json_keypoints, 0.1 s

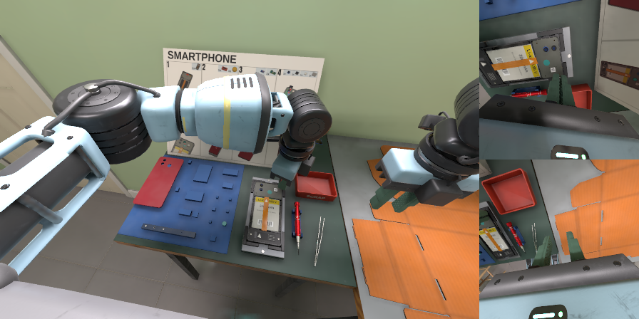R 436 -242 118, 1 0 -100, -1 -100 0, 30. L 508 -59 39, 0 0 -100, 92 -39 0, 3. Base. Head 9 49. Camera 222 12 441, 65 10 -75, 15 -99 0
{"right": {"points": [435.3, -242.3, 237.7, 436.2, -217.2, 117.8, 435.5, -267.1, 117.7]}, "left": {"points": [508.6, -59.2, 158.9, 518.8, -63.2, 38.9, 498.0, -54.4, 39.0]}, "base": [0.0, 0.0, 0.000], "head": [0.152, 0.849]}

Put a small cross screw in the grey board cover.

{"right": {"points": [435.1, -242.5, 237.9, 436.1, -217.4, 117.9, 435.4, -267.3, 117.9]}, "left": {"points": [508.7, -59.5, 155.2, 519.9, -63.9, 35.2, 497.3, -54.4, 35.2]}}
